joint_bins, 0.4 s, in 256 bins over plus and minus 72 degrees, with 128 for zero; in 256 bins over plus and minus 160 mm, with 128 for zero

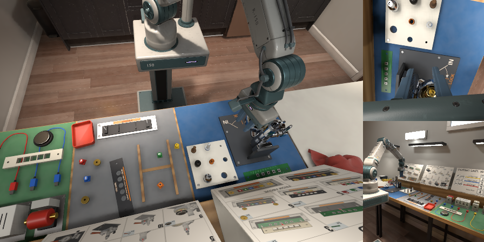R joints -33 37 -18 86 13 58 86, 591 207 217, 0 0 -100, -96 -28 0, 30. Torso joints 566. Base. Camera 826 -71 707, -48 14 -87, 18 98 6

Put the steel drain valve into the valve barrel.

143 128 141 139 120 115 74 70 128 128 128 128
